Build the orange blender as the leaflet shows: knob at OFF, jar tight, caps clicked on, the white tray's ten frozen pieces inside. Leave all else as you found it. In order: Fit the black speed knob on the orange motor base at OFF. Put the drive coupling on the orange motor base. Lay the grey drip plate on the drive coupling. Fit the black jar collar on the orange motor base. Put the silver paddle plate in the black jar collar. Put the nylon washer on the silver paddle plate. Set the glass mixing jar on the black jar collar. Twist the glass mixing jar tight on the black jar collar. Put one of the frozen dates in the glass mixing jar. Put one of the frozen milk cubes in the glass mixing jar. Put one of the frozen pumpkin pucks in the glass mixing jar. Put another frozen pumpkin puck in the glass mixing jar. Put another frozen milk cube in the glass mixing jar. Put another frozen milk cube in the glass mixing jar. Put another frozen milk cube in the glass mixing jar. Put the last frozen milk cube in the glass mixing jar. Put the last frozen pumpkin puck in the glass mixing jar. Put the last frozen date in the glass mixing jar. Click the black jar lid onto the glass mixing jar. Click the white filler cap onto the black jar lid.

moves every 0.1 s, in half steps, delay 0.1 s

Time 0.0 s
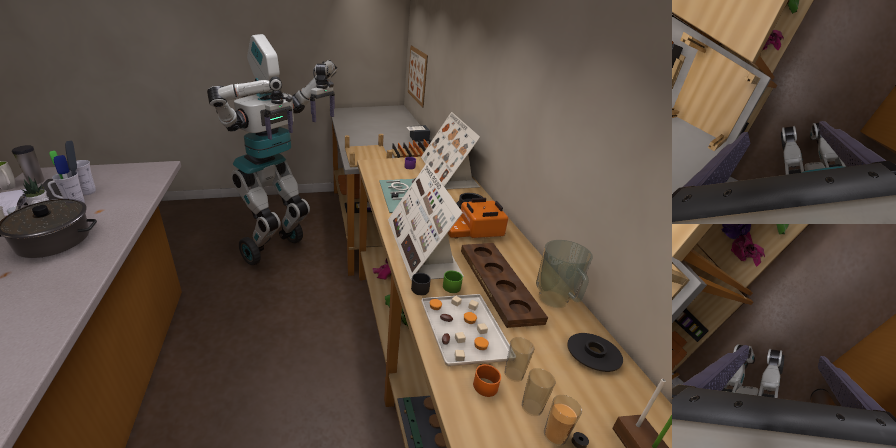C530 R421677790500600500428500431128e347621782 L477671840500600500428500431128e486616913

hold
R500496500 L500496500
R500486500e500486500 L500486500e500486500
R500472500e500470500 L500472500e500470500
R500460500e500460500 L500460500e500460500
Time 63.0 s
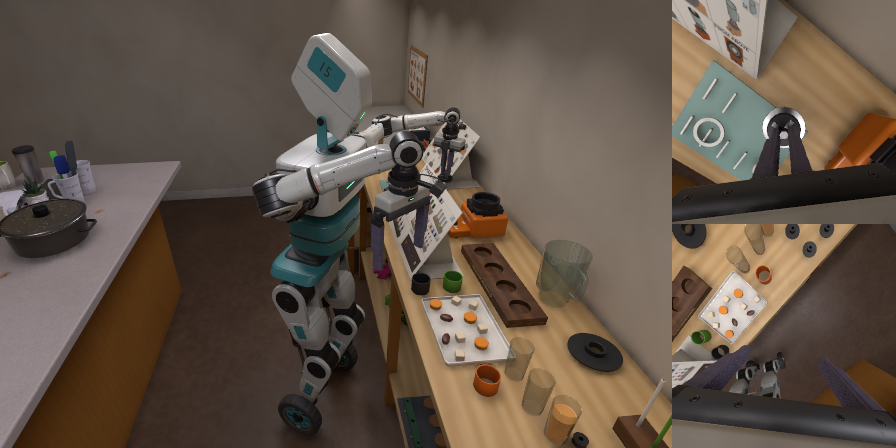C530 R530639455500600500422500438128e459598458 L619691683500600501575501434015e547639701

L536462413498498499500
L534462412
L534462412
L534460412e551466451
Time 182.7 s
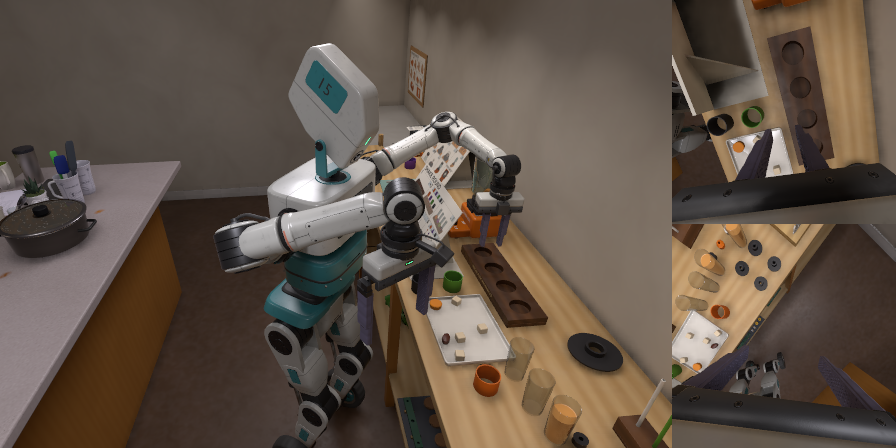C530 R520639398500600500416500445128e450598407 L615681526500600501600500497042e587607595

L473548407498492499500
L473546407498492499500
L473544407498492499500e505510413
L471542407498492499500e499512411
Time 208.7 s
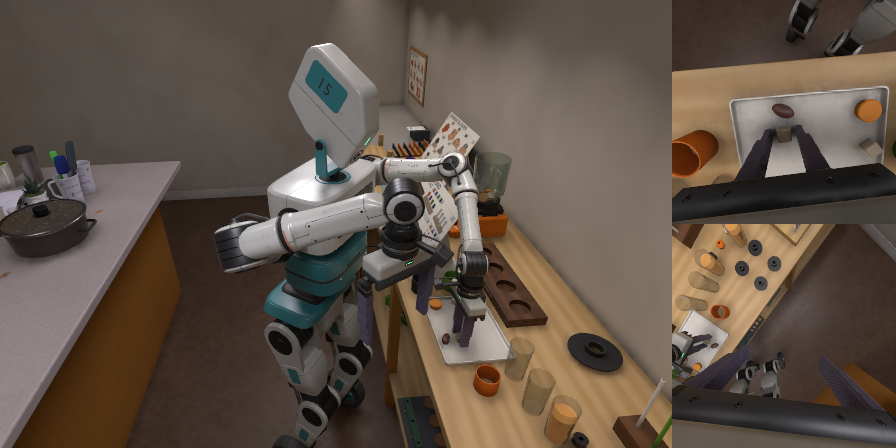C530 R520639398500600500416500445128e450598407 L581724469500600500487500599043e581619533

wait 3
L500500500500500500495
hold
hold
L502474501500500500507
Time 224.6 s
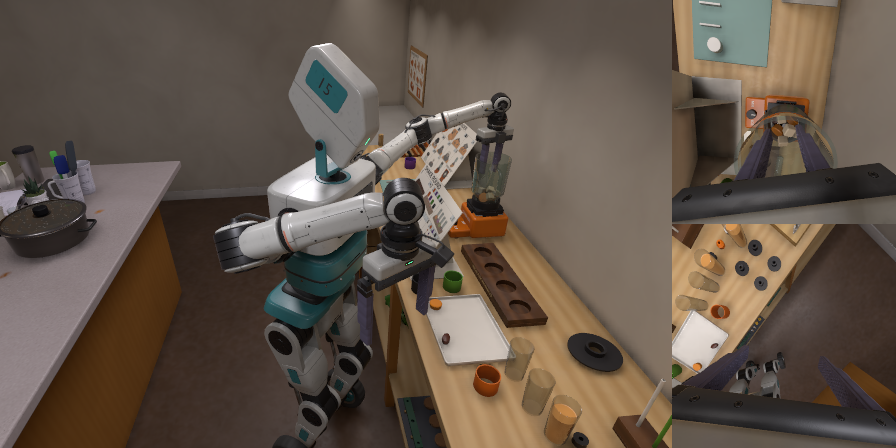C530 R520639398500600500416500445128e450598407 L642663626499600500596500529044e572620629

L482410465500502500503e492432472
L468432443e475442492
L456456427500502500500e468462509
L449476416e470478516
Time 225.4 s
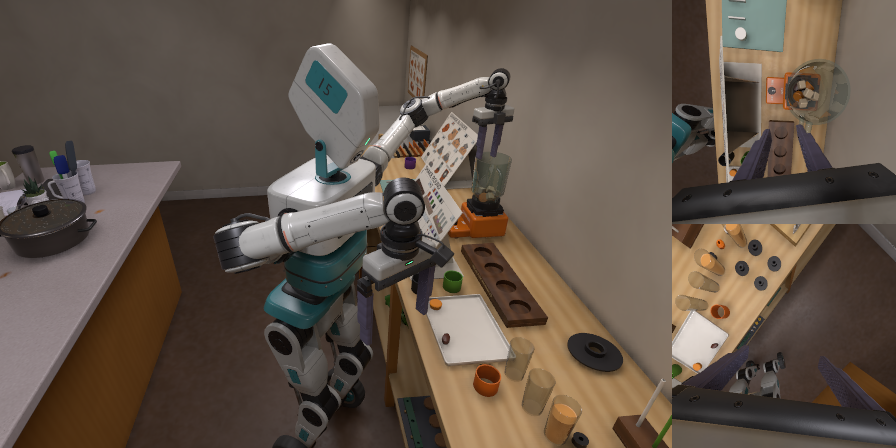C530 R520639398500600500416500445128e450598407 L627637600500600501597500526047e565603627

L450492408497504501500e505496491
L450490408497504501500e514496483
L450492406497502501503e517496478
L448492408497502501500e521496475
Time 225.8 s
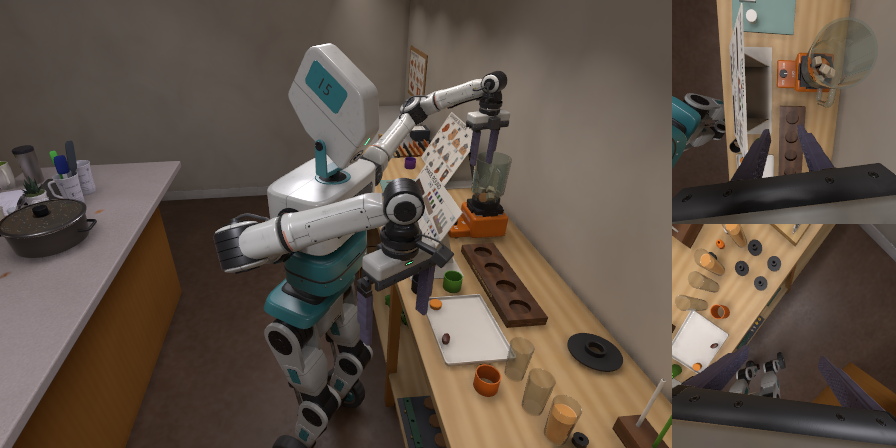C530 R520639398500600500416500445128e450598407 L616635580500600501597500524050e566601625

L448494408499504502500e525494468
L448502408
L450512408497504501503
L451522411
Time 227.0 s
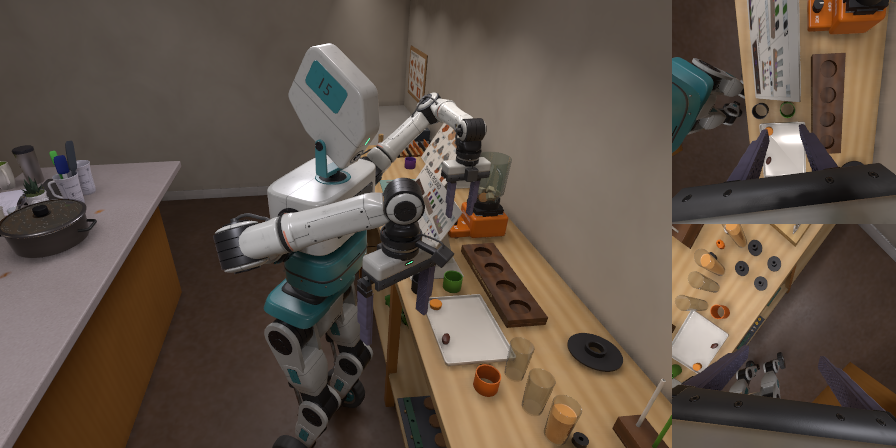C530 R520639398500600500416500445128e450598407 L587654529500600501598500517056e577593601

L476592457498502499500e519506460
L476592457498502499500e522510452
L476592457497504501503e523516447
L478592457e523518442
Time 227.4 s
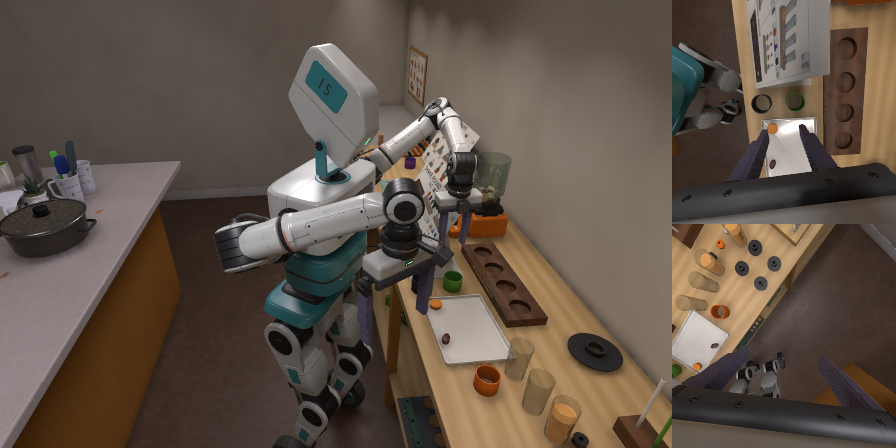C530 R520639398500600500416500445128e450598407 L581677518500600501599500515056e581595591

L476592459498504499500
L476590459
L479588462498502499500
L487572475
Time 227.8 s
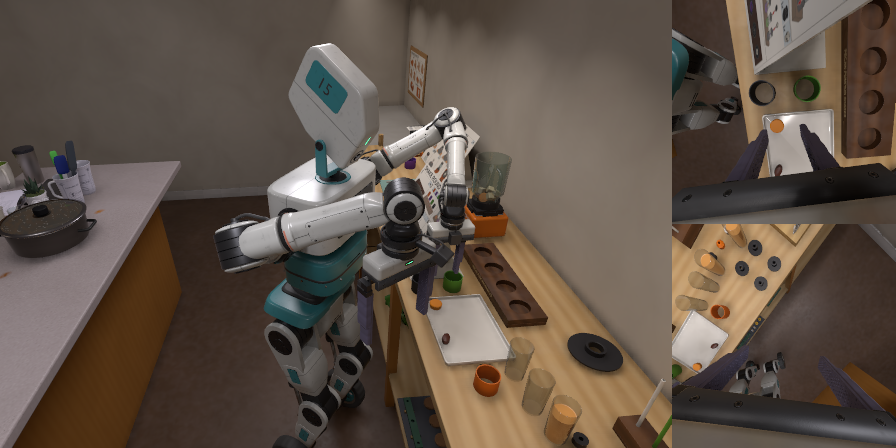C530 R520639398500600500416500445128e450598407 L575697509500600501599500513059e586599576

L495552490
L498528499
hold
L500500500
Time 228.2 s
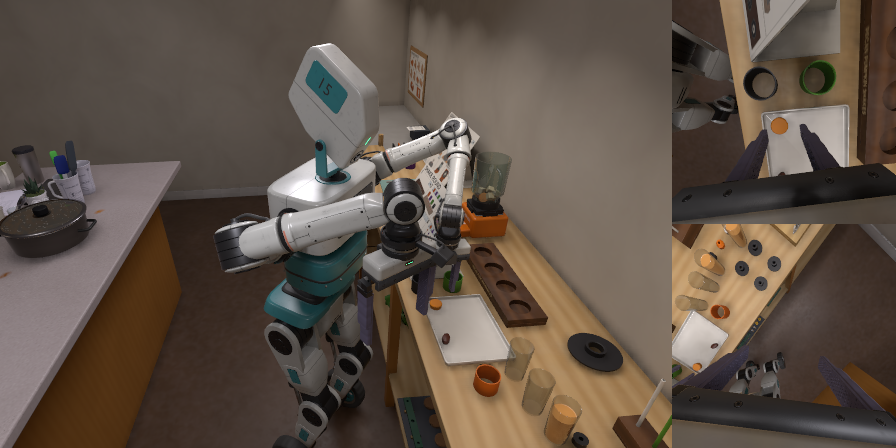C530 R520639398500600500416500445128e450598407 L574710505500600500599500512059e588604568

hold
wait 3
L498506499500504500500
L495512496500506500500
L495514496500506500500
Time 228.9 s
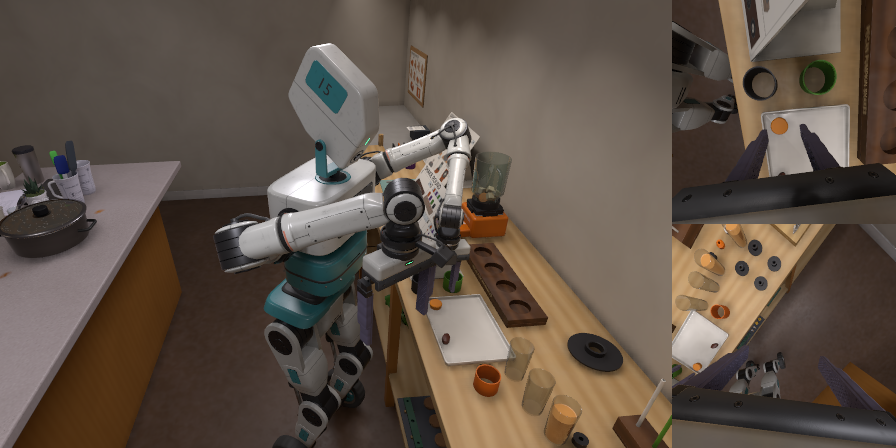C530 R520639398500600500416500445128e450598407 L574710505500600500599500511059e589605568

L497514495500506500500
L497528497
L498542499500502500500e515536492
L500546500e516542495
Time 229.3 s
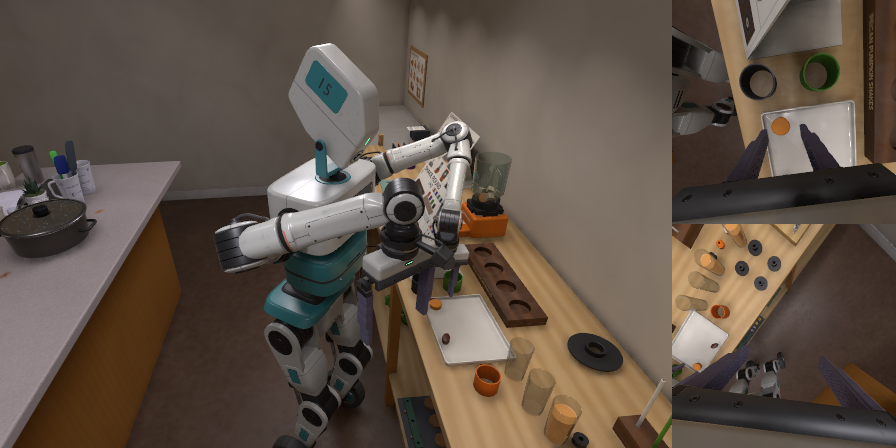C530 R520639398500600500416500445128e450598407 L573713504500600500600500507059e589607566

L502542501e514540496
L500530500e511534499
L500518500498500499477e508526502
L500510500e504516501
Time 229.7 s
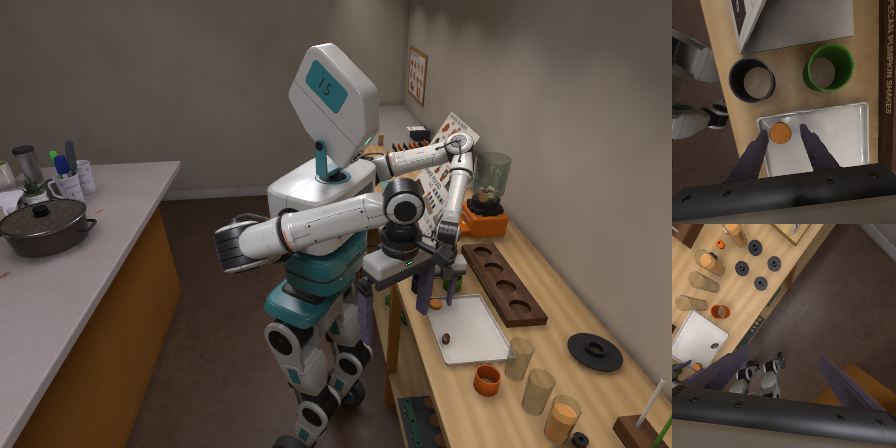C530 R520639398500600500416500445128e450598407 L573723505500600500600500507059e592616565

L500504500500500500500
hold
L500500500
hold
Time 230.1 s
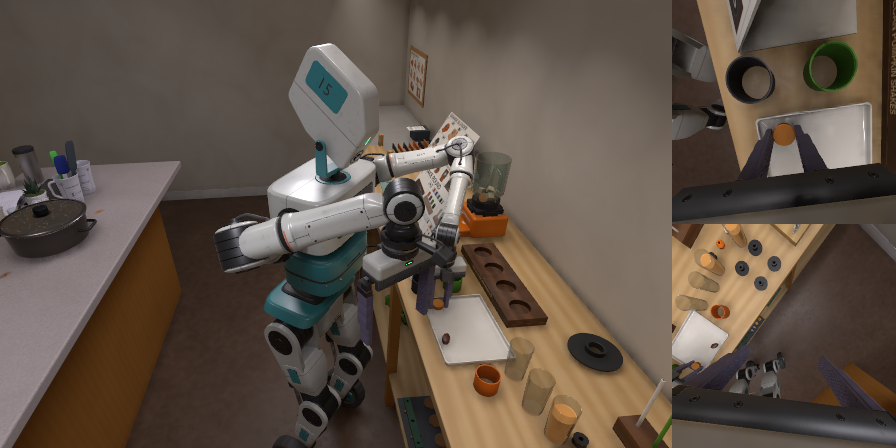C530 R520639398500600500416500445128e450598407 L573725504500600500600500507039e593618565

hold
L500500500500500500495
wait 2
L499476502500500500507
L503448505
L510422514
L517406526
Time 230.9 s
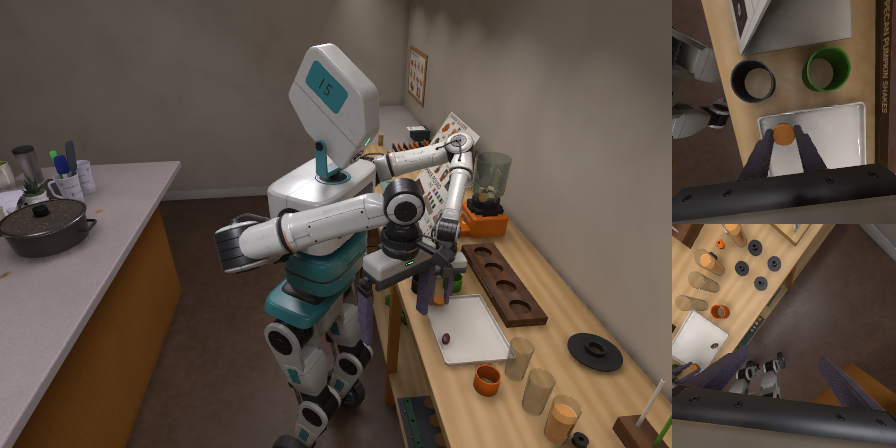C530 R520639398500600500416500445128e450598407 L573719505500600500600500507038e593615568

L521400534
L522402536e480460563
L524402537e476462562
L524400537
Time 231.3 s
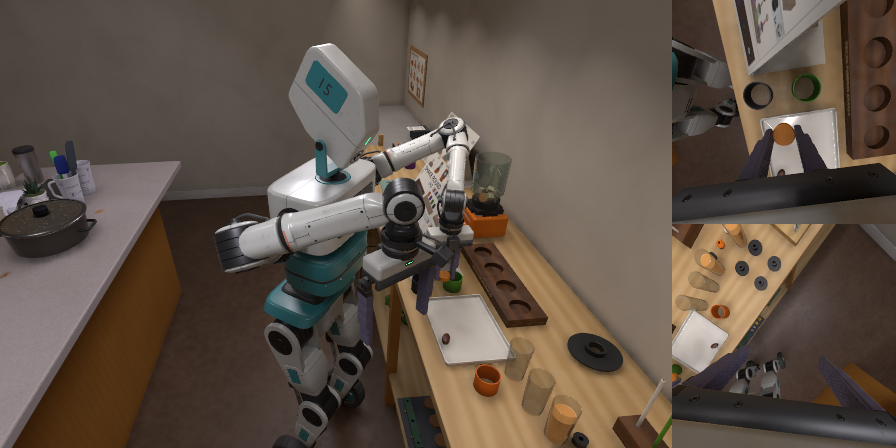C530 R520639398500600500416500445128e450598407 L576701511500600499600500507039e589606582

L524400537
L524402537
L522402536
L522402536e476478534
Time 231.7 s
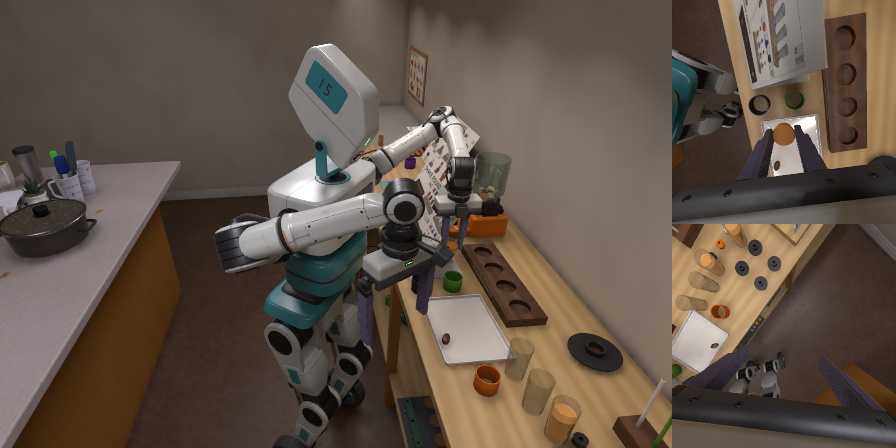C530 R520639398500600500416500445128e450598407 L582676520500600499600500507039e584601595

L524402537e476476528
L524402537e478480522
L526404538e480484517
L528406543e481484515
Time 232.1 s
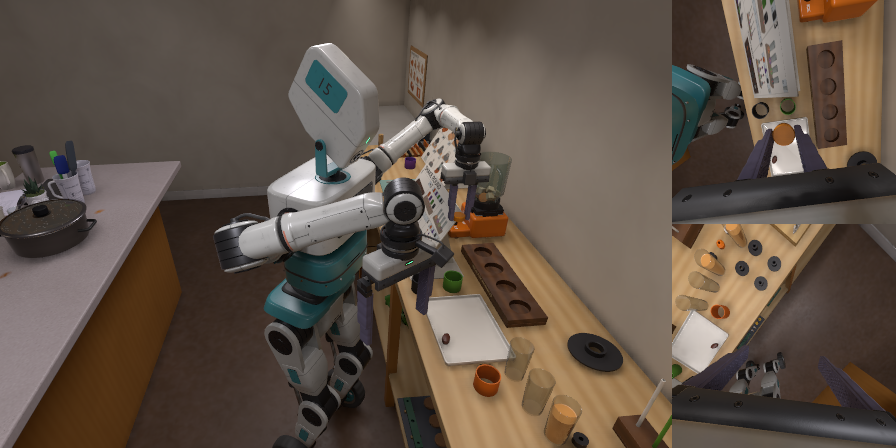C530 R520639398500600500416500445128e450598407 L587657527500600499600500507039e579597602

L532412550
L538422558
L545436569
L550448579e481496527
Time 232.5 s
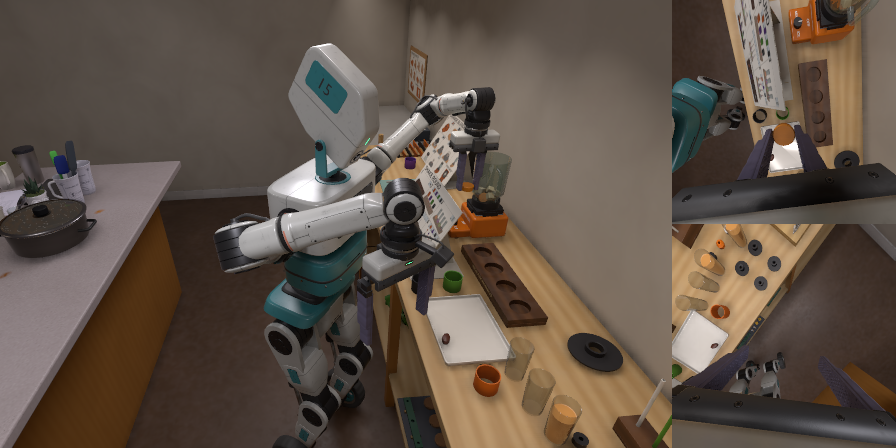C530 R520639398500600500416500445128e450598407 L594634539499600499600501507039e576595606

L555464585e466484533
L555478589e462482534
L557490592e467488531
L561500591e475494526
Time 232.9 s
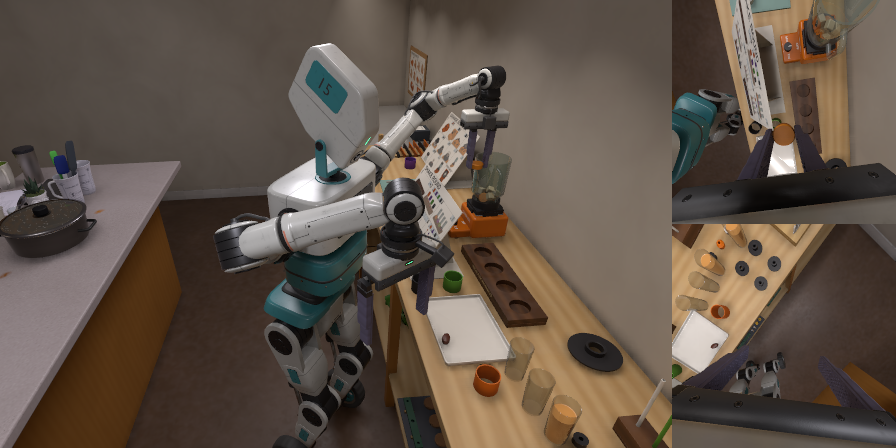C530 R520639398500600500416500445128e450598407 L606626557499600499600501507039e570593613

L561506591e481500521
L559510592e488506517
L559516592e498510514
L561522591e505514510
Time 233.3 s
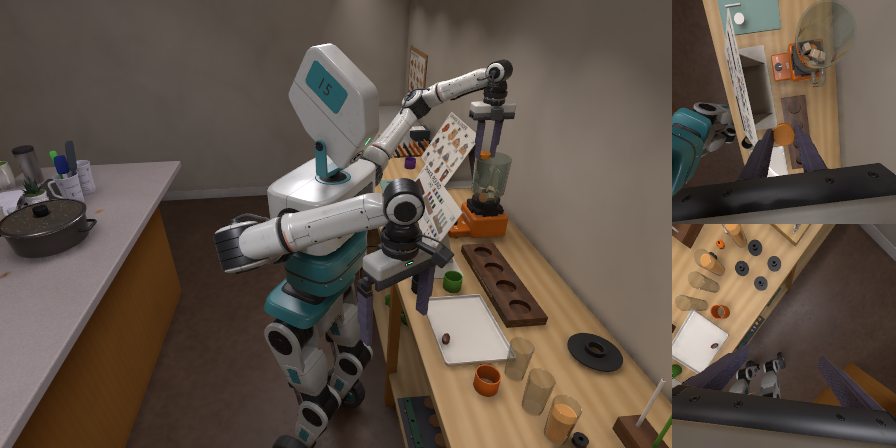C530 R520639398500600500416500445128e450598407 L618626577499600499600501507039e566593618

L562528589
L560532589
L558536588e522530503
L557542585e527538500
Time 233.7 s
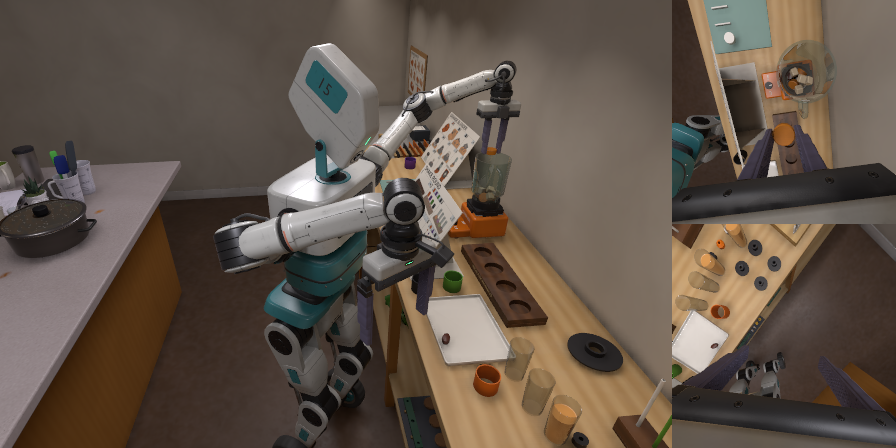C530 R520639398500600500416500445128e450598407 L629630595499600499600501507039e568597620

L551556577e528544503
L544568565e524552510
L533578546e513554519
L520586530e502552528
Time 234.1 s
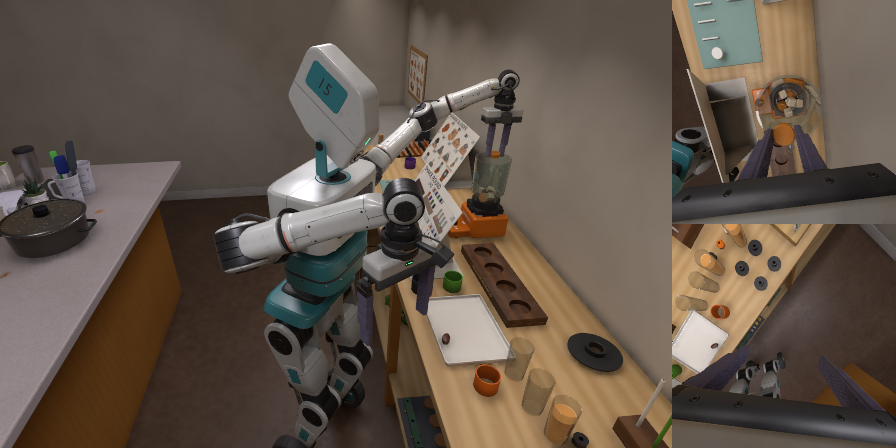C530 R520639398500600500416500445128e450598407 L641643614499600499600501507039e574607621

L508588513e495558534
L503586503501500498513
L501574498
L501556498
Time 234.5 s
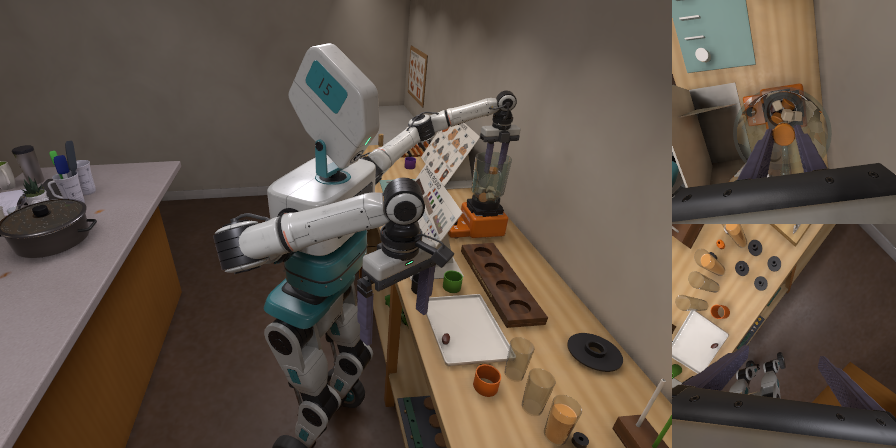C530 R520639398500600500416500445128e450598407 L644662618500600500600500507039e573619628

L500530500
L500510500
hold
hold
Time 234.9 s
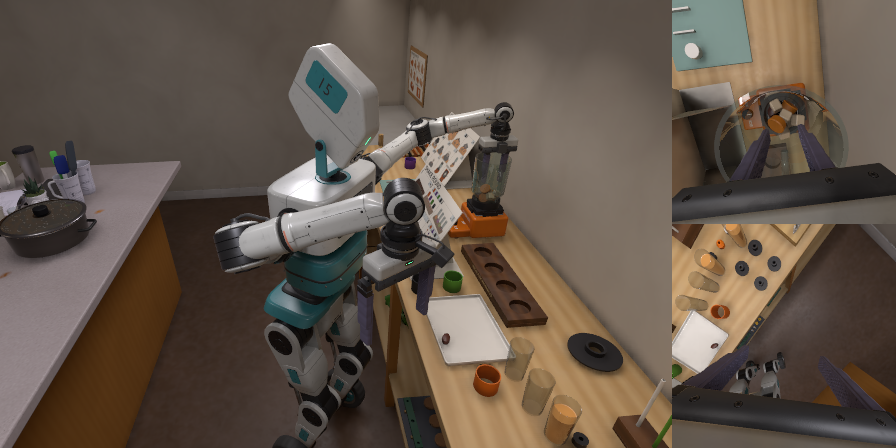C530 R520639398500600500416500445128e450598407 L644670618500600500600500507052e572623630

hold
hold
hold
L500474500
L500446500
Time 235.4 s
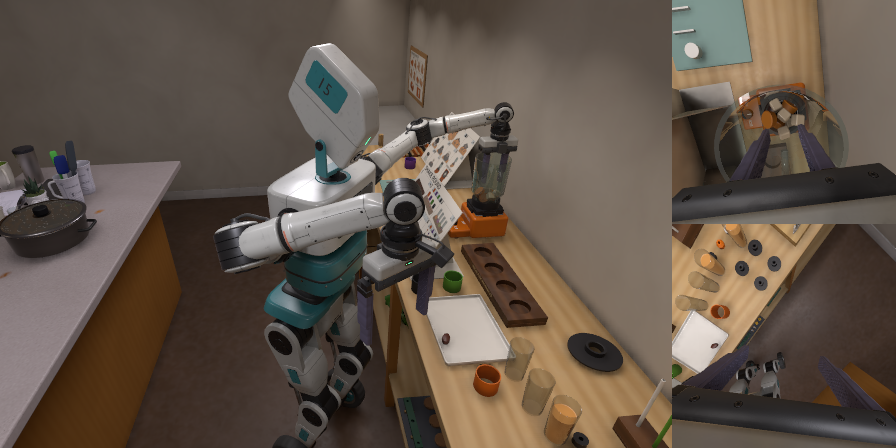C530 R520639398500600500416500445128e450598407 L644669618500600500600500507052e572623630

L499420497
L498402493
L497400476
L494412452500502500500e508436454
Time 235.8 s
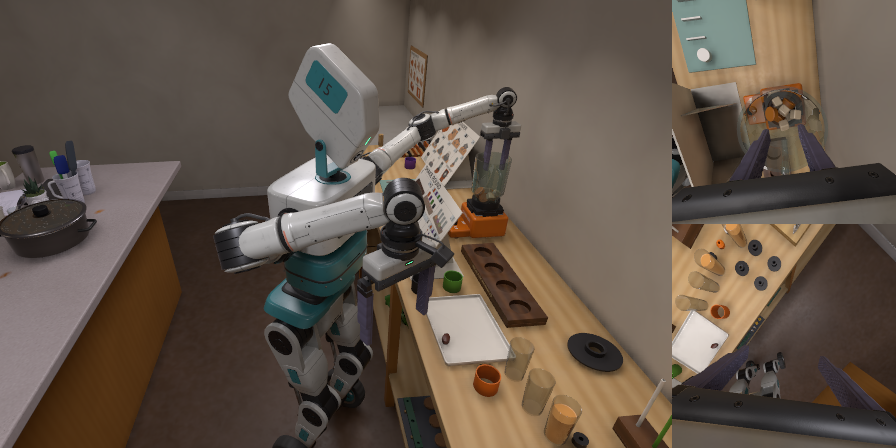C530 R520639398500600500416500445128e450598407 L643653617500600500600500507052e574615625

L490438425500506500500e501444463
L488462406502508501497
L487482397502508501500
L486492393499508502500
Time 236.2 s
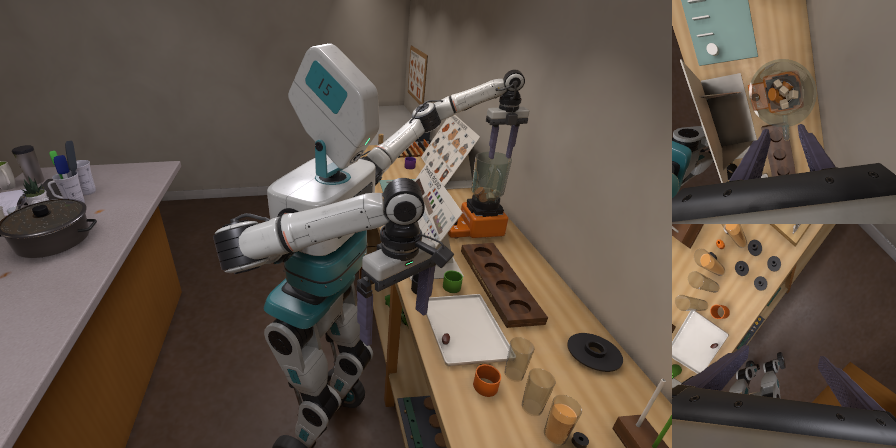C530 R520639398500600500416500445128e450598407 L642639605500600500600500504052e576604616

L482502393497508501500
L479510395498508499500
L476522398498508499500e505494485
L472532403497508501500e507496485
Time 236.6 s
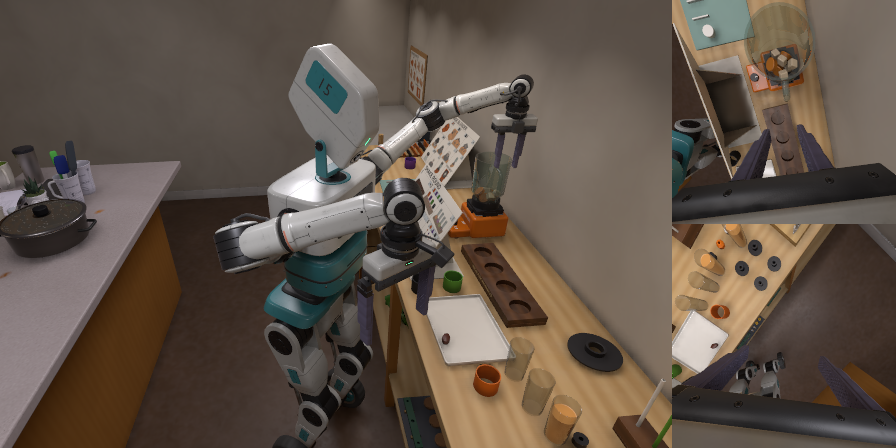C530 R520639398500600500416500445128e450598407 L638639578500600501600500497049e578602611

L469544408497508501500e508502488
L467550412498508499497
L464556415498508499500
L464558415497508501500
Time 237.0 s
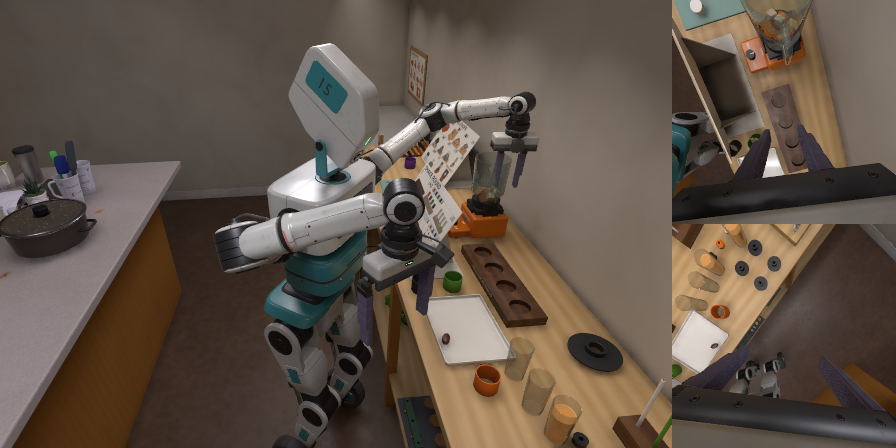C530 R520639398500600500416500445128e450598407 L631648558500600501600500491049e579602608

L466560418497506501500
L466560418497506501500e515500467
L464560417498508499500e515498461
L464558417498508499500e517500455
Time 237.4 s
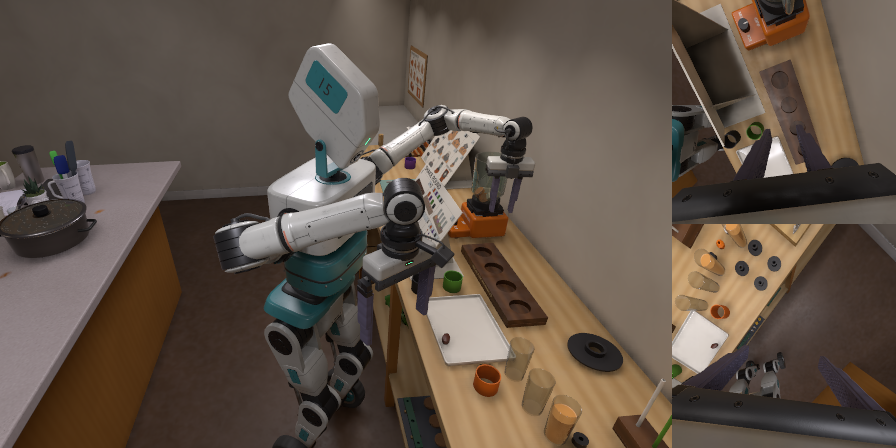C530 R520639398500600500416500445128e450598407 L623661539500600500599500486046e583603602

L464558417500508500500e517502449
L463558419499508502497e516504444
L459556418497508501500
L457554419498508499500
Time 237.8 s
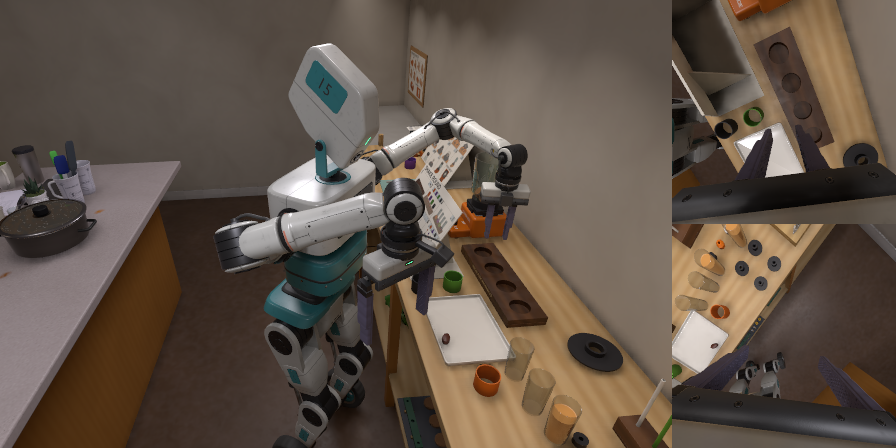C530 R520639398500600500416500445128e450598407 L615674521500600501598500479043e586603590

L452550420498508499500
L449548418498508499500
L446548420498508499500
L443546421498508499500e499506426
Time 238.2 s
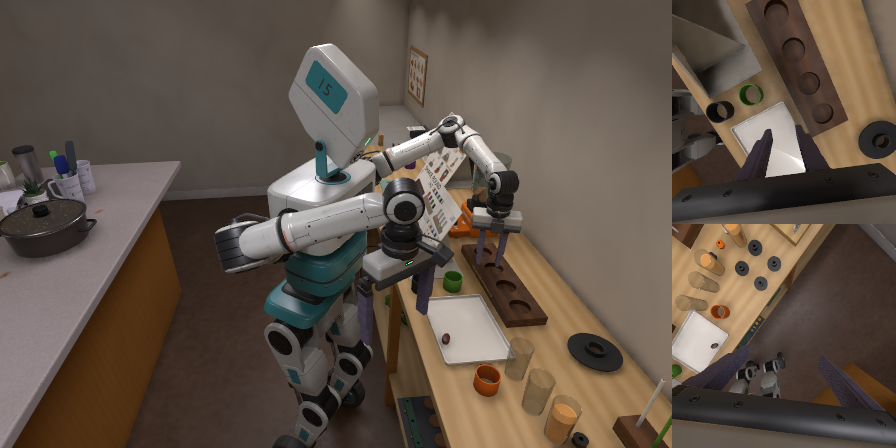C530 R520639398500600500416500445128e450598407 L605685503500600500596500474043e589605575

L441542422498508499500e493506424
L437540423499506502500e489512423
L436538425499506502500
L434538424498508499500
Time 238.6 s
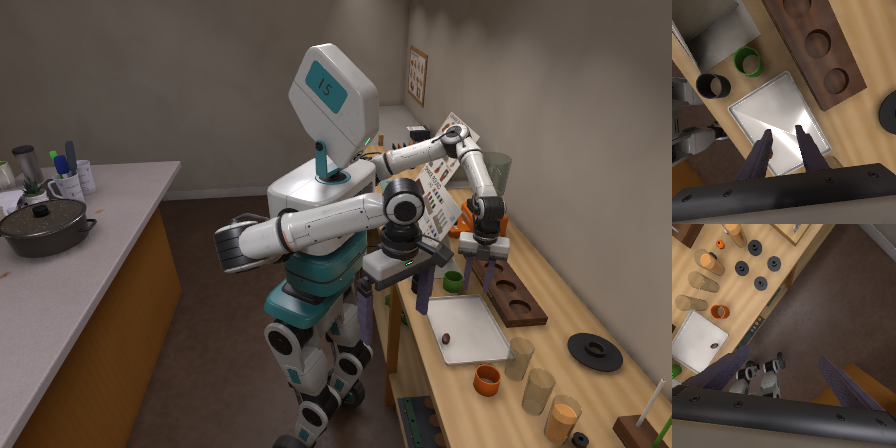C530 R520639398500600500416500445128e450598407 L593694488500600500595500469043e588607558

L434540424498508499500
L439540430498508499500
L460542454
L482544477
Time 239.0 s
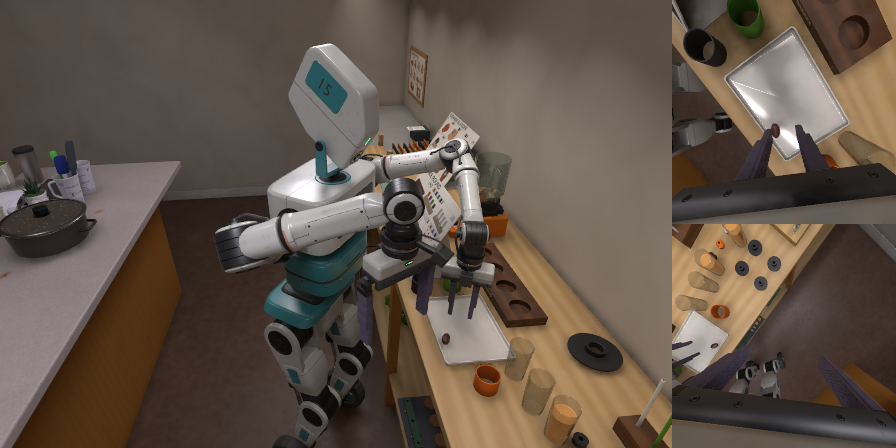C530 R520639398500600500416500445128e450598407 L577704470500600500593500463043e583612541

L496528494
hold
hold
L500500500
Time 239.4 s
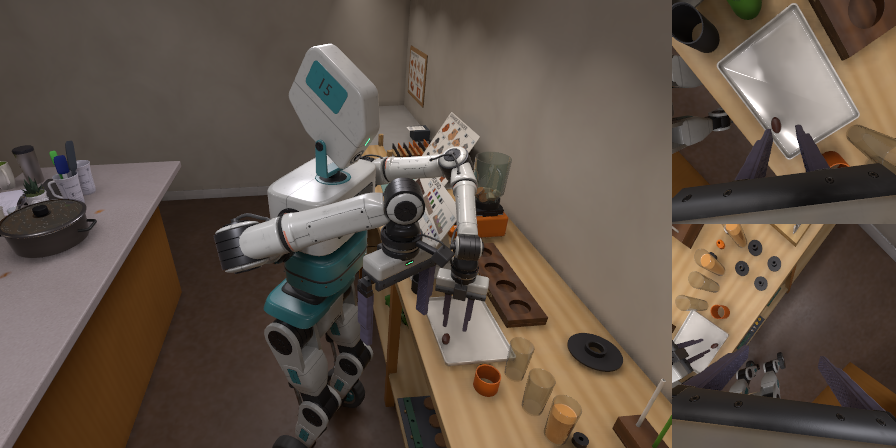C530 R520639398500600500416500445128e450598407 L575710467500600500593500462043e582616537

hold
hold
hold
L493504502
L488508505
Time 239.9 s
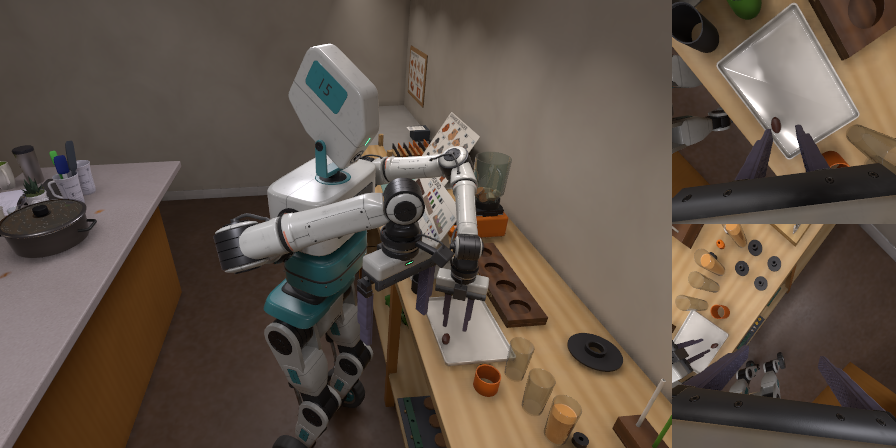C530 R520639398500600500416500445128e450598407 L575710467500600500593500462043e582616537

L486510506502500501500
L486512504
L491524503
L497534501
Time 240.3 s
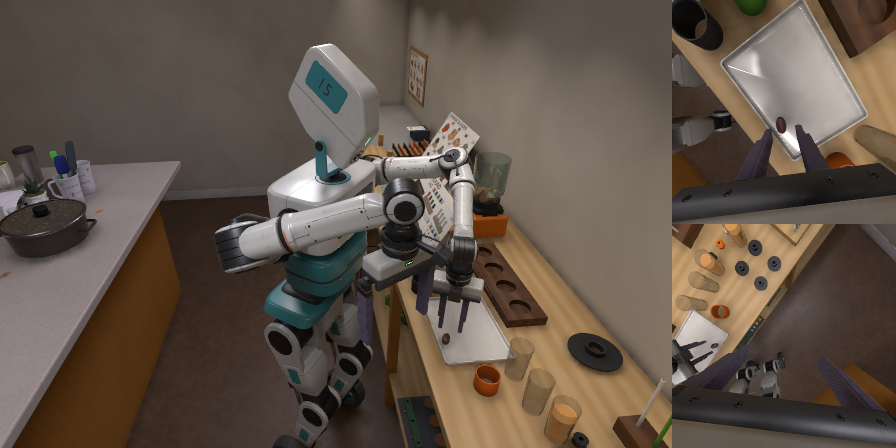C530 R520639398500600500416500445128e450598407 L572712468500600500593500462043e582616536

L500538500e500514494
L500536500e499514491
L500528500e499510496
L503516499
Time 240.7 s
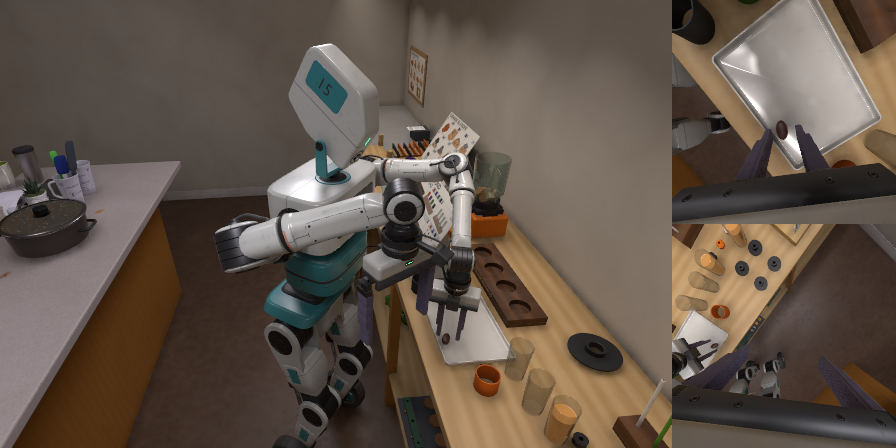C530 R520639398500600500416500445128e450598407 L572719468500600501593500462043e582620535

L512506495
L519504493
L514510494
L507518498
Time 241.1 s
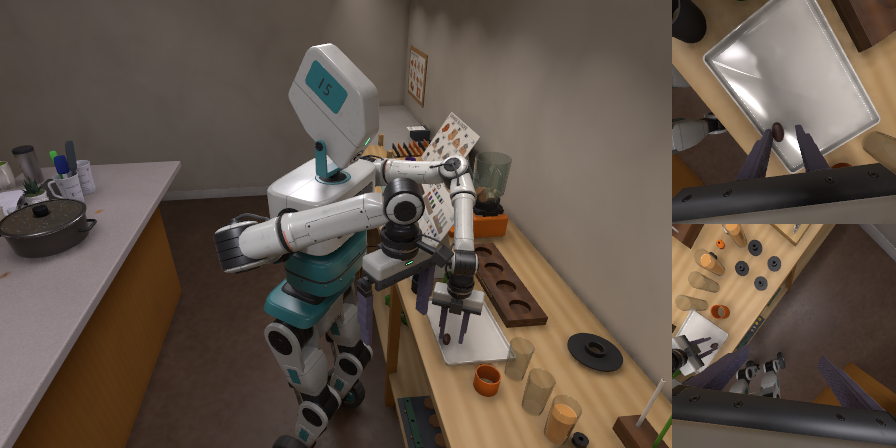C530 R520639398500600500416500445128e450598407 L574722467500600500593500462043e582622534

L504518499
L504516499498500499477
L501504498
L500500500
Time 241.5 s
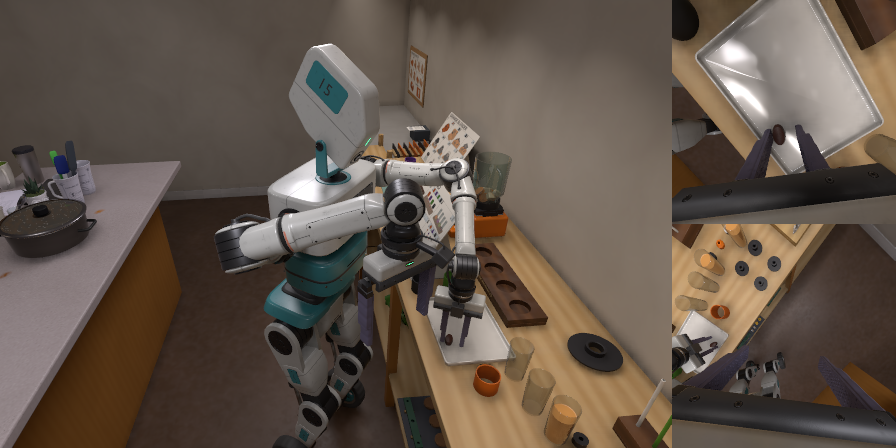C530 R520639398500600500416500445128e450598407 L575725467499600500593501462043e582624534

L500500500
hold
L500502500502500501495
hold
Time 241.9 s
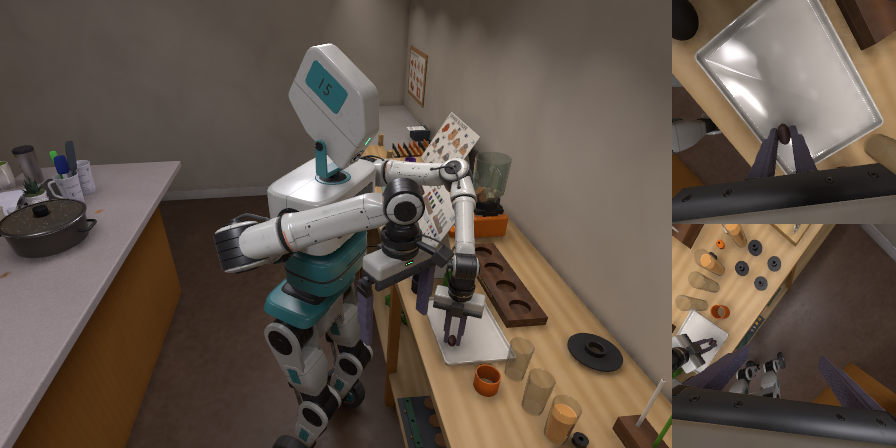C530 R520639398500600500416500445128e450598407 L575725467499600500593500462023e583623534

hold
hold
L499478502500500500507
L506456508
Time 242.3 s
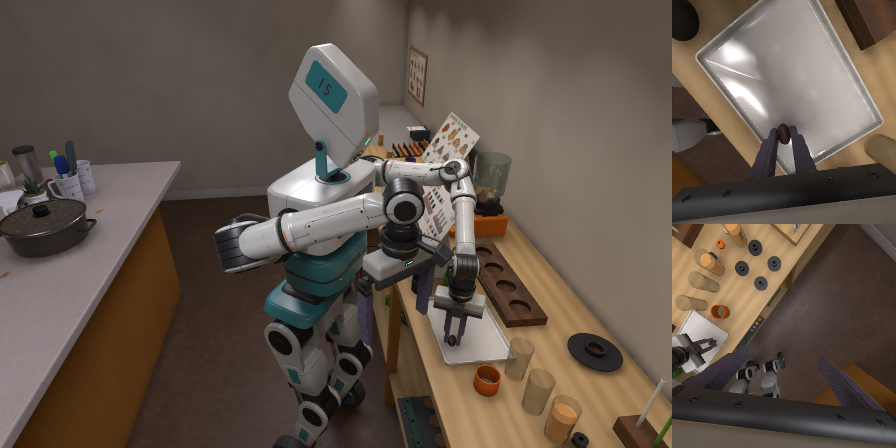C530 R520639398500600500416500445128e450598407 L575724467499600501593501462022e582624533

L526446531
L547450557
L559456571500500500500
L562462575
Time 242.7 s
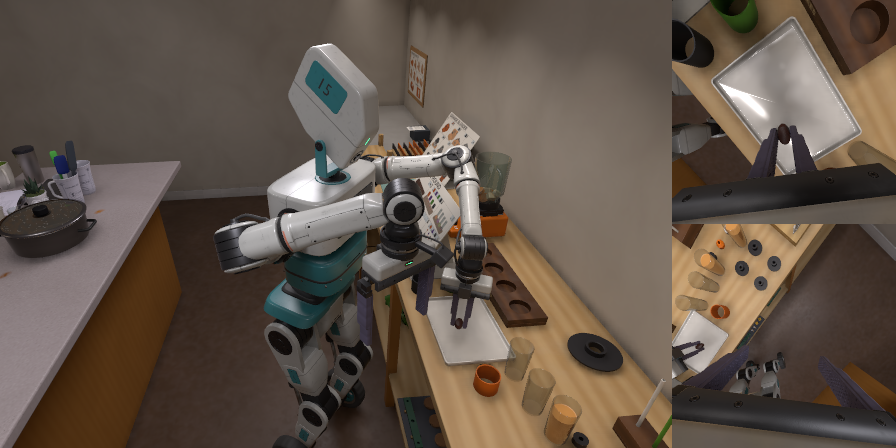C530 R520639398500600500416500445128e450598407 L582713475500600500593500462023e586617542

L564464575
L563464577e513478576
L560462576e507476576
L557458577
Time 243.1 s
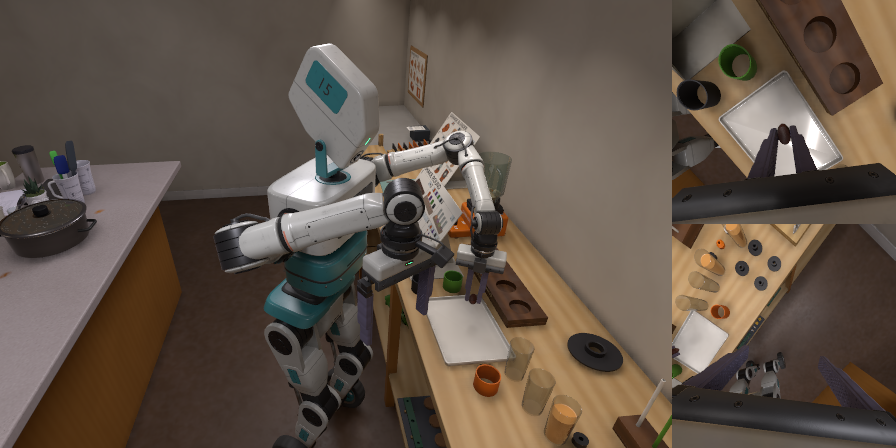C530 R520639398500600500416500445128e450598407 L596705492500600500593500462023e590612560

L555456578
L553454578
L549452577
L546448578
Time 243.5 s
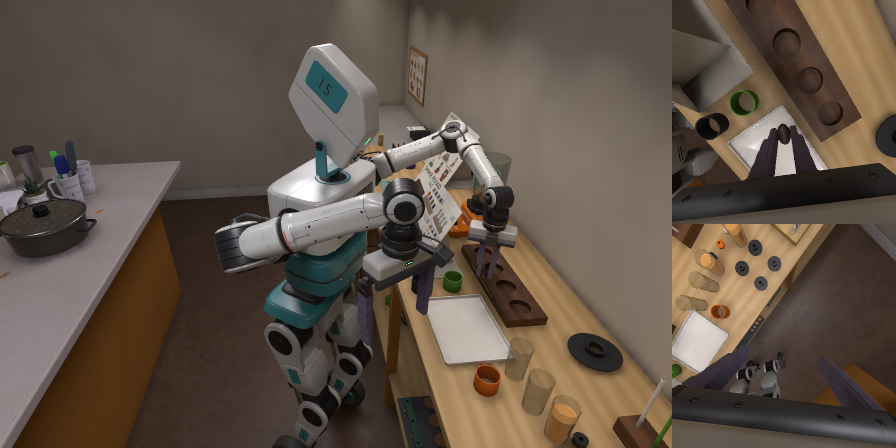C530 R520639398500600500416500445128e450598407 L608695509500600500593500462023e591609578

L542446579e485488567
L540444578e482488562
L536442579e481492559
L536440579e480496555
